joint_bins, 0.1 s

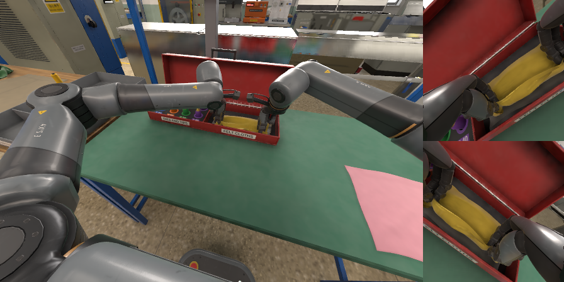R joints 79 53 -63 89 -110 80 -125, 598 -68 38, -18 2 -98, 98 -4 -18, 0, tips 17 41 123, 24 56 123, 6 51 125, -14 43 56. L joints 79 62 -72 109 69 -74 66, 611 112 40, -17 0 -99, -99 4 17, 0, tips 19 -49 121, 25 -60 124, 6 -48 123, -14 -43 57. Torso joints 461. Base. Head 14 46. Camera 129 20 418, 68 17 -72, 25 -97 0

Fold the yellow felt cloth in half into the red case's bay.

128 128 128 128 128 128 128 0 128 128 128 128 128 128 128 128 128 128 128 128 128 128 128 128 128 128 128 0 128 128 128 128 128 128 128 128 128 128 128 128 128 128 128 128 128 128
